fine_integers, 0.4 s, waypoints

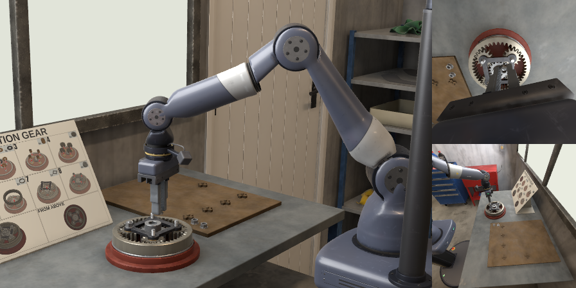R 497 310 132, 0 -1 -100, -22 97 -1, 16. Base. Camera -532 1414 673, 60 -76 -25, -78 -62 2
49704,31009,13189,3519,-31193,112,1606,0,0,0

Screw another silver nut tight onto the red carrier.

49300,33211,10913,6382,-30758,-30,7,3,3,1
